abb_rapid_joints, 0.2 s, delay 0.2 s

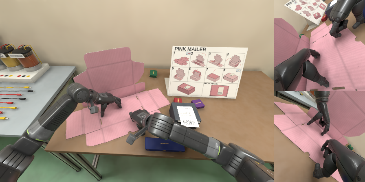R joints 39 26 -61 124 19 -80 42, 386 1 14, 10 6 -99, 85 52 12, 29, tips 16 16 107, 16 78 107, 6 43 74, -10 40 66, -21 39 60. L joints 38 36 -36 102 60 -72 -15, 483 143 16, 2 -2 -100, -59 80 -3, 93, tips 15 8 124, 24 -101 125, 6 -100 125, -10 -40 66, -21 -39 59. Torso joints 307. Base. Head 0 42. Camera 87 0 543, 72 0 -69, 0 -100 0
T_ROB_R: MoveAbsJ [38.7,26.1,-61.4,123.8,18.9,-80.1,41.7], vmax, fine, tool0;
T_ROB_R: g_MoveTo 29.2;
T_ROB_R: Set_thumb [15.9,16.4,106.8];
T_ROB_R: Set_index [16.2,77.8,107.2];
T_ROB_R: Set_middle [6.4,43.5,73.9];
T_ROB_R: Set_ring [-10.0,40.2,65.7];
T_ROB_R: Set_little [-21.4,38.9,59.7];
T_ROB_L: MoveAbsJ [38.2,35.9,-35.7,101.8,60.2,-72.4,-15.2], vmax, fine, tool0;
T_ROB_L: g_MoveTo 93.4;
T_ROB_L: Set_thumb [15.2,7.6,124.4];
T_ROB_L: Set_index [24.0,-101.4,125.1];
T_ROB_L: Set_middle [6.2,-100.1,125.0];
T_ROB_L: Set_ring [-9.8,-40.1,66.3];
T_ROB_L: Set_little [-21.0,-38.7,59.3];
Set_torso [307.2];
Set_base [0.0,0.0,0.0];
Set_head [-0.1,42.0];

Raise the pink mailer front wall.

T_ROB_R: MoveAbsJ [38.4,23.9,-62.6,123.3,17.0,-81.1,42.5], vmax, fine, tool0;
T_ROB_R: g_MoveTo 29.3;
T_ROB_R: Set_thumb [15.8,15.9,106.6];
T_ROB_R: Set_index [16.2,77.9,107.2];
T_ROB_R: Set_middle [6.4,43.4,73.3];
T_ROB_R: Set_ring [-10.0,40.2,65.0];
T_ROB_R: Set_little [-21.3,39.1,59.7];
T_ROB_L: MoveAbsJ [37.8,35.7,-36.2,100.9,60.3,-72.3,-15.8], vmax, fine, tool0;
T_ROB_L: g_MoveTo 93.9;
T_ROB_L: Set_thumb [14.4,6.4,125.1];
T_ROB_L: Set_index [24.2,-102.0,124.7];
T_ROB_L: Set_middle [6.1,-105.3,126.2];
T_ROB_L: Set_ring [-9.9,-40.8,65.9];
T_ROB_L: Set_little [-20.7,-38.7,59.2];
Set_base [0.0,-0.2,0.0];
